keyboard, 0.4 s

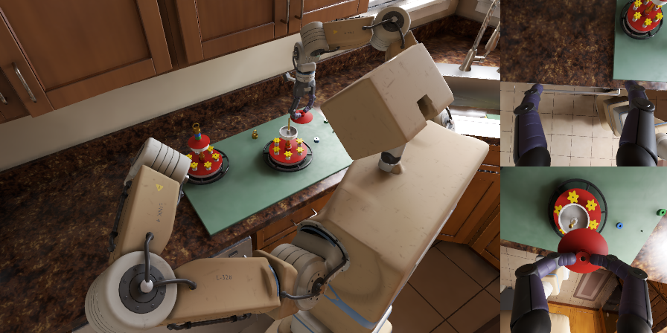R 153 694 951, 0 100 0, 72 0 70, 18, tips 0 -19 130, 0 16 130. L -264 623 495, -28 88 38, 81 0 58, 126, tips 0 75 146, 0 -74 147. Base. Camera 917, -3 70 71, 100 4 0

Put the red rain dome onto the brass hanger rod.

R> a28 f3 w9 x15
